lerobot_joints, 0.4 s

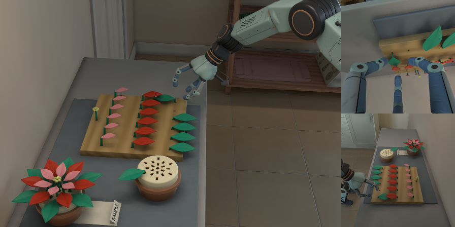R joints 46 51 72 56 40 -139, 550 -445 98, 58 4 -81, 49 78 38, 50, tips 0 -33 147, 29 17 146, -29 16 146. Torso joints 254. Base. Camera 514 913 976, 5 -81 -59, -100 -7 2
{"j1.pos": 46.5, "j2.pos": 51.0, "j3.pos": 71.7, "j4.pos": 56.4, "j5.pos": 39.7, "j6.pos": -138.6, "grip.pos": 35, "thumb_x.pos": 0.0, "thumb_y.pos": -33.1, "thumb_z.pos": 146.6, "index_x.pos": 28.9, "index_y.pos": 16.7, "index_z.pos": 146.5, "middle_x.pos": -28.8, "middle_y.pos": 16.3, "middle_z.pos": 146.5, "t1.pos": 254.2, "forward.pos": 0.0, "left.pos": 0.0, "turn_left.pos": 0.0}

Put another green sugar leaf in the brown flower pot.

{"j1.pos": 44.4, "j2.pos": 49.4, "j3.pos": 73.2, "j4.pos": 49.0, "j5.pos": 38.5, "j6.pos": -108.8, "grip.pos": 35, "thumb_x.pos": 0.0, "thumb_y.pos": -33.0, "thumb_z.pos": 146.7, "index_x.pos": 29.4, "index_y.pos": 16.7, "index_z.pos": 146.5, "middle_x.pos": -28.5, "middle_y.pos": 16.0, "middle_z.pos": 146.4, "t1.pos": 254.2, "forward.pos": 0.1, "left.pos": 0.0, "turn_left.pos": 0.0}
